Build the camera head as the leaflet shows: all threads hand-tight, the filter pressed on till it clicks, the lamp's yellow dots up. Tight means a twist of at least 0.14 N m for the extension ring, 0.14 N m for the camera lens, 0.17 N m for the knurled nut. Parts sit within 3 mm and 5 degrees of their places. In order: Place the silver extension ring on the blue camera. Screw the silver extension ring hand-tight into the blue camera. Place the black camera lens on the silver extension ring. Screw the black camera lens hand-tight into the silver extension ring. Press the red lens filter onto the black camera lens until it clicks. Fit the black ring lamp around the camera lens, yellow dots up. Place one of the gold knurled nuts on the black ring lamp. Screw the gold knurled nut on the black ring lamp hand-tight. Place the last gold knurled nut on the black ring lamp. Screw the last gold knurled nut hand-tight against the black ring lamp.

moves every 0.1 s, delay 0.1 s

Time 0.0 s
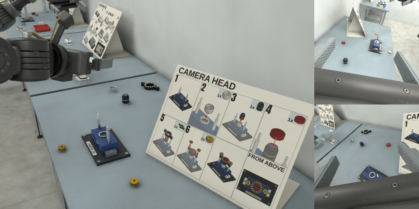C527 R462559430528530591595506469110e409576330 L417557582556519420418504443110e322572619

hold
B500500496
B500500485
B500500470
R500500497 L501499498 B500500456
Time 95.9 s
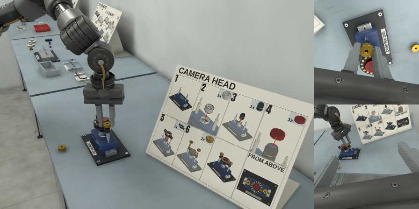C527 R427559358570530565566506426110e331576298 L466620452500600500400500508024e423531496

hold
L500500500500497500514
L500499500500491500509
L500499500500473500500
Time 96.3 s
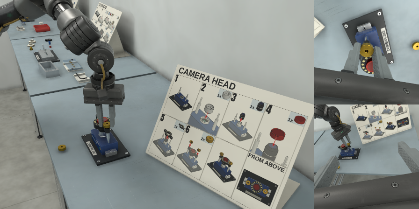C527 R427559358570530565566506426110e331576298 L466620452500600500400500509024e423531496

L500499500500453500500
L500500500500443500500
L500501501500440500500
L500501501500440500500e503508502
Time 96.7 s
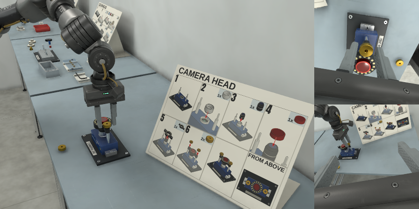C527 R427559357570530565566506426110e331576298 L466619452500600500412500452033e425534497

L500500500500441500500e500501500
L499499500500440500500e500500500
L499499500500440500500e500499500
L500500500500441500500e500500499
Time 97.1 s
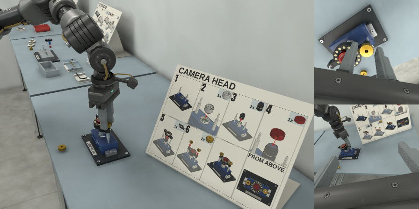C527 R427559358570530565566506426110e331576298 L466620452500600500482500402033e425536498

L500500500500441500500e500500499
L500500500500441500500e500500499
L500500500500441500500e500499499
L500500500500441500500e500500500
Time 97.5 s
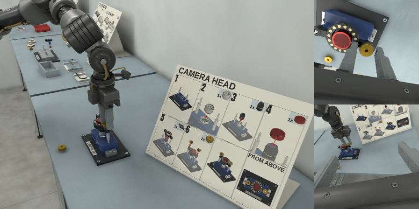C527 R427559358570530565566506426110e331576298 L466620452500600500563500422033e425536498

L500500500500441500500e501503500
L500500501500440500500e500500500
L500500501500441500500e500499500
L499500500500441500500e500500500
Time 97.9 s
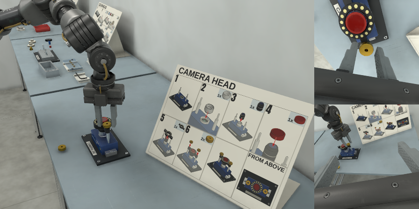C527 R427559358570530565566506426110e331576298 L466620452500600500600500499033e425537498

L500500500500441500500e500500500
L500500500500441500500e500501500
L500500500500445500468e499499500
L500500500500468500500
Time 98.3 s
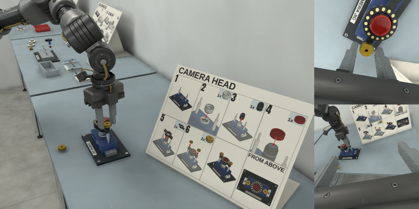C527 R427559358570530565566506426110e331576298 L466620452500600500564500576033e425537498

L500499500500496500500
L499499500499525500500
L499500500499547500500e496488499
L499500500500558500500
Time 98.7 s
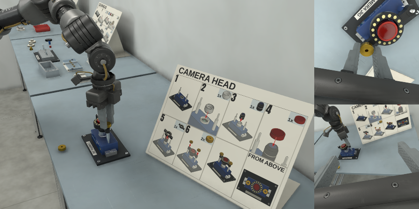C527 R427559358570530565566506426110e331576298 L466620452500600500554500584024e425536498

L499500500501560500500
L500500500501560500500e497495497
L500500501500559500500e500499499
L500500501500559500500e500500500
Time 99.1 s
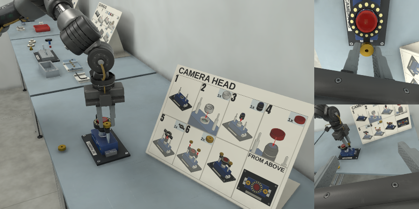C527 R427559358570530565566506426110e331576298 L466620452500600500599500513024e423531496

L500500501500559500500e500500500
L500500500500558500500e500500500
L500500500500560500500e500500500
L501500500500560500500e500501500
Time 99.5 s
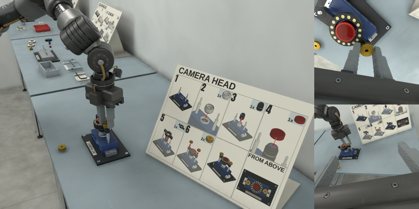C527 R427559358570530565566506426110e331576298 L466620452500600500574500433024e423531497

L501500500500559500500e500501500
L501500500500559500500e500500500
L501500500500560500500e500499500
L501500500500560500500e500500500
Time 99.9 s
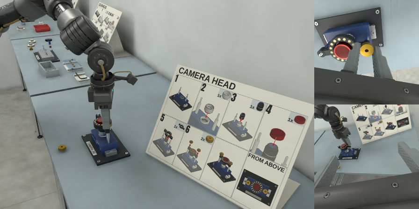C527 R427559358570530565566506426110e331576298 L466620452500600500496500400024e423531497

L501500500500559500500e500501500
L501500499500559500500e499500501
L501499499500560500500e500501501
L501500499499560500500e500500501
